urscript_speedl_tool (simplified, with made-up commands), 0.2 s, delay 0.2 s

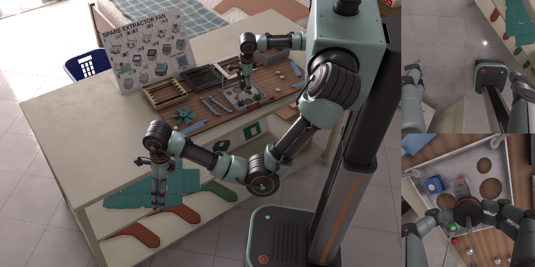R 177 1146 1417, -1 100 1, -21 -1 98, 33, tips 0 -26 129, 12 24 131, -12 24 131. L -135 1021 761, 0 100 0, 20 0 98, 126, tips 0 75 145, 12 -74 147, -12 -74 147. Base. Camera 1214, -1 71 70, 100 2 0

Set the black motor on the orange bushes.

right: speedl(in_tool([-0.001, 0.000, 0.008, 0.00, 0.00, 0.00]), a=5)
right: rq_move(217)
right: set_thumb([0.000, -0.004, 0.006])
right: set_index([0.000, 0.000, 0.000])
right: set_middle([0.000, 0.000, 0.000])
left: speedl(in_tool([0.000, 0.000, 0.000, 0.00, 0.00, 0.00]), a=5)
left: rq_move(0)
left: set_thumb([0.000, 0.000, 0.000])
left: set_index([0.000, 0.000, 0.000])
left: set_middle([0.000, 0.000, 0.000])
set_base([0.000, 0.000, 0.00])
